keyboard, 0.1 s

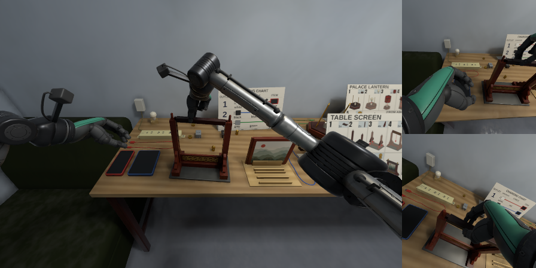R -37 262 469, -19 98 3, 8 -2 100, 15, tips 14 31 124, 23 61 126, 6 61 125, -10 43 56, -22 42 51. L -244 284 354, 61 77 16, 25 0 -97, 20, tips 15 -29 124, 24 -65 126, 6 -64 125, -10 -40 66, -22 -39 59. Base. Head 0 30. Camera 1335, 0 59 81, 100 0 0

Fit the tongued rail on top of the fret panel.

R> d1 f13 s1 x14 L> x1
